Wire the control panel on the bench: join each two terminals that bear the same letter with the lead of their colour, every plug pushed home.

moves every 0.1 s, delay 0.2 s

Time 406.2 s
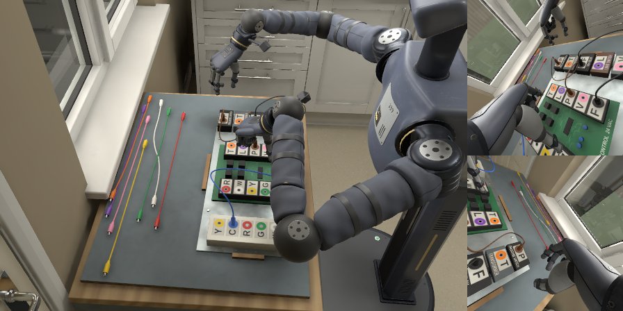C546 R493716535500600500414500449040t515512627i521585628m505549608r490540566l479539560e577691589 L515716465500600500577500437072t515512623i515395624m506456574r490460566l479461559e533686370

Ri497503499m500500494
Rm500501496
Rm500501496
R500499499t500504501i500490502m500501498 L500499499t500496501i500504501
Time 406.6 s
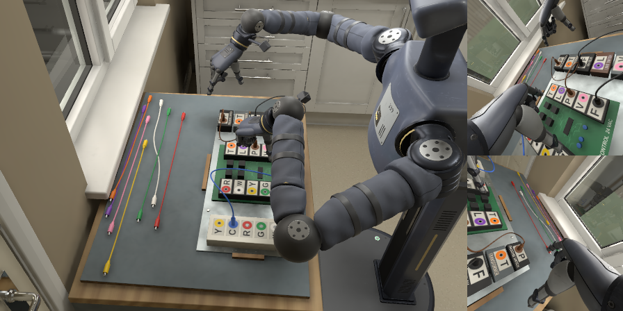C546 R493716535500600500414500449071t515489623i515606623m506543578r490540566l479539560e577691589 L515716465500600500577500437072t515512623i515395624m506456574r490460566l479461559e533686370

R498491499502501500500t500511501i500488502 L497491498499498500500t500488501i500511501
R496481498503504501500t500515501i500488501e492491498 L493481496498496501500t500486501i500512501
R494468497504507501500t500512500i500488500 L488468492496493502500t500487500i500513500
R491460497505509501500t500511500i500489500 L483460488494491502500t500488500i500513500
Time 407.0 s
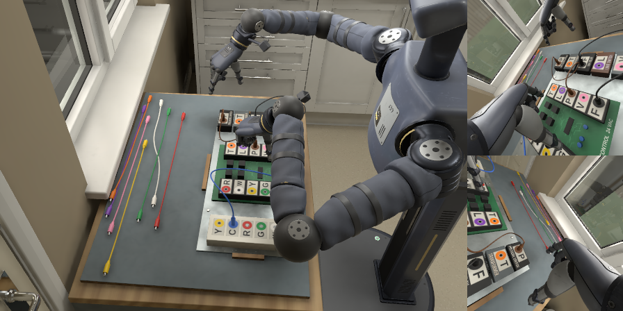C546 R493715535500600501414501449062t515493624i515597625m506544574r490540566l479539560e576691589 L514715464500600499578500437063t515507624i515401625m506456574r490460566l479461559e533685370

R487464496506509502500t500513500i500489500 L477464484494490502500t500487500i500513500
R484475495507509502500t500513500i500489500 L471474481494490502500t500487500i500512500
R480489494507510501500t500511500i500488500 L464489476494490502500t500489500i500512500
R476500493506509501500t500509500i500488500 L458500472494491503500t500491500i500512500
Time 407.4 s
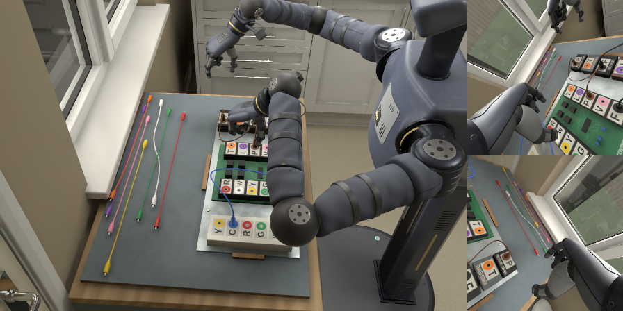C546 R489700534498600509408502460039t515510625i515583626m506544574r490540566l479539560e568685585 L507700459498600492585498448038t515490624i515418625m506456574r490460566l479461559e530675372

R475505493506509502500t500509500i500488500 L455505469494491503500t500492500i500511500
R475506494506509502500t500509500i500494500 L455506469494491503500t500491500i500505500
R476506494506509502500t500501499i500496499 L456507470495491503500t501500500e501497496
R476508494506509502500t500506499i501491498m500500498r500500499l500500499 L457509471495491503500t501495499i501507499m500500499r500500499l500500499
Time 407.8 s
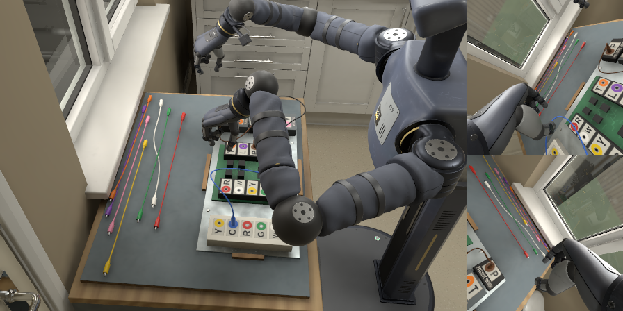C546 R479698531498598518403503474018t515523625i515568626m506544574r490540566l479539560e558683578 L489698447496598483592496461018t515477624i515433625m506457574r490460566l479461559e531672370

R478514494505508501500t500501500i500498500m501500500r500500501l500501500 L460514473495491503500t500499500i500501500m500500501r500500501l501500500
R480521495505508501500t500506499i500495499m500500499r500500499l500500499 L464521476495491502500t500494499i500505499m500500499r500500499
R482529496506508502500t500501501i499504501m500500501r500500501l500500501 L468529479495491502500t499499500i499498500m500500501r500500501l500500501
R484535496505508502500e492510486 L471535481495492503500t500497499i500503499r500499500
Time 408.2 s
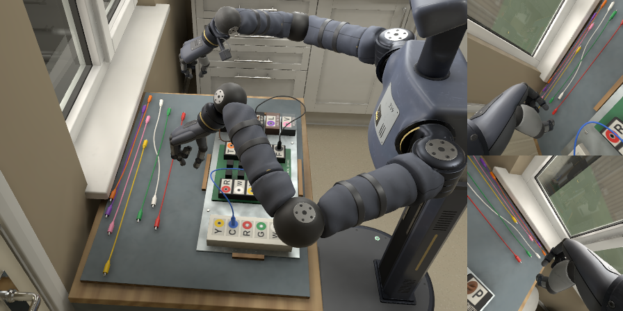C546 R469702529499596526401503487008t515529624i516560625m506544573r490540566l479539559e550682569 L471702434496597475597497474010t516472624i516438625m506457574r490460565l479461559e532672369

R485537496505508502500 L473537483495492503500t501493498i501507498m500500498r500499498l500500498
R486535496505507502500i500501500 L474535483495492503500t500499500i500501500m500499500r501500500l501500500
R489528496504505501500l500500499 L480528487496494502500t500496499i500503499m500500499r500500499l501500499
R493518498502504501500 L487518491497496501500t499504502i499494502m500500502r500500501l500500501
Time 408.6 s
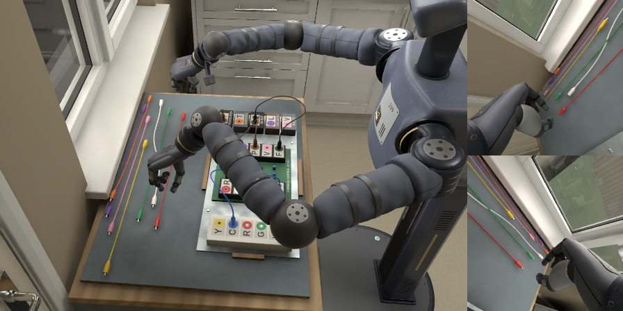C546 R461716528501594534400501500009t515530625i515563626m506544574r490540567l478539560e545687562 L457716425497594467599498487004t515468623i516441624m506457574r490459565l478461559e530677372

R497508500501502501500 L494509497m500500501
L499502500500500501500
hold
hold
